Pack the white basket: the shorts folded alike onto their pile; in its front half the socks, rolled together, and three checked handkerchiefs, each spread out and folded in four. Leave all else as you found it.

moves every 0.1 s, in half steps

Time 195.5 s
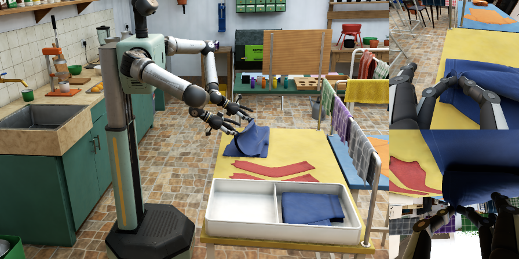C522 R545682699585552487515500599000t500493643i523578645m500511645r477577645e495612637 L574691775584553488485500401000t500517644i523422645m500500645r477413641e513597845

R533458494501500504500e509460492 L513482497501502504500
R536460494501500504500e512452496 L516482497501500504500
R536462494501500504500e513446497 L516482495501500504500
R535464492501500504500e510446497 L515484496
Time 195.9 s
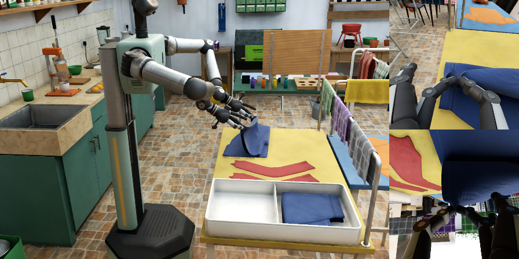C522 R554673698583555488515500599000t500493643i523578645m500511645r477577645e496603635 L577687774582556487485500401000t500517644i523422645m500500645r477413641e512596848

R537466491502500506500e506448495 L517484496500500503500
R538468493e503454495 L520482497501500504500
R541468493501500504500 L520482497
R539472492 L520484497501500502500
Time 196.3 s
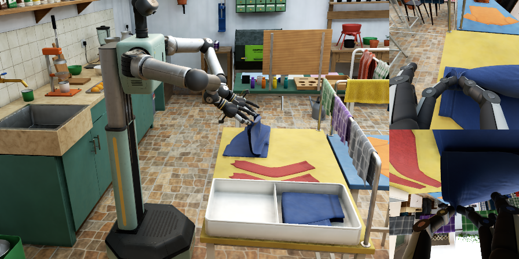C522 R563667696581558488515500599000t500493643i523578645m500511645r477577645e497593634 L582684774581558488485500401000t500517644i523422645m500500645r477413641e512594848

R542472492501500502500 L523484494500500503500
R545472492501500502500 L528482493500500503500
R547474491500500503500 L529484495
R545478489500500503500e504478505 L529486495503500503500
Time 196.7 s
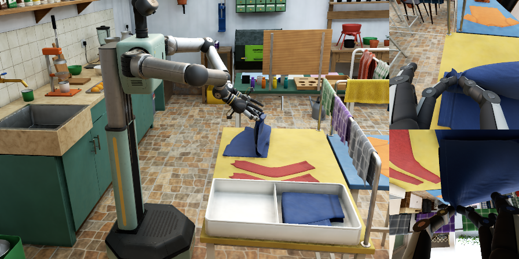C522 R573662695579560488515500599000t500493643i523578645m500511645r477577645e498589634 L588681773580559488485500401000t500517644i523422645m500500645r477413641e513593847

R547478491501500502500e504482505 L529484495501500504500
R549478491501500502500e505482509 L532484495
R547482491501500504500 L529486495501500502500
R528488493501500502500 L517490496501500502500
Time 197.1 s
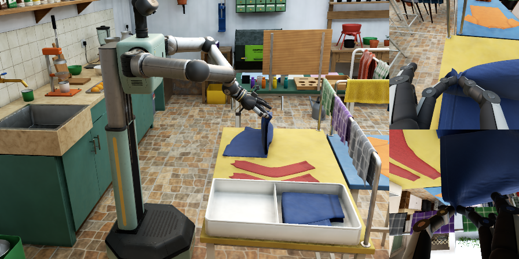C522 R583658693578561488515500599000t500493643i523578645m500511645r477577645e499584635 L595679772578561488485500401000t500517644i523422645m500500645r477413641e515592844

L504496499
hold
hold
L497498500
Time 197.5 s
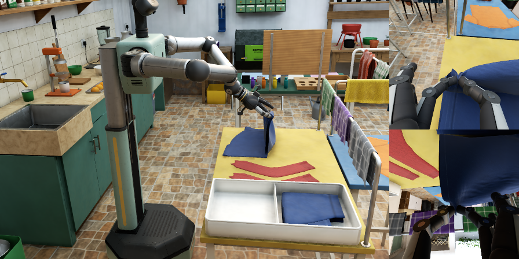C522 R586657693578562489515500599000t500493643i523578645m500511645r477577645e499584635 L596678772578562488485500401000t500517644i523422645m500500645r477413641e515592844

R493506501 L494502499
R483520501499502498500 L490510500499500496500
R473530501499502496500 L484516503
R468532502498500494500 L480518503499500496500
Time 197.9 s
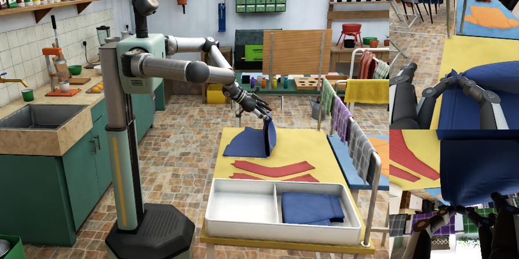C522 R583661693579560488516500599000t500493643i523578645m500511645r477577645e498587635 L595680772579560488485500401000t500517644i523422645m500500645r477413641e515593844

R466534502499500496500 L478516502499498496500
R467530503499500496500 L481514502501500494500
R467528503499500496500 L480512501501500494500
R465528505499500496500e499512506 L478512502499500496500
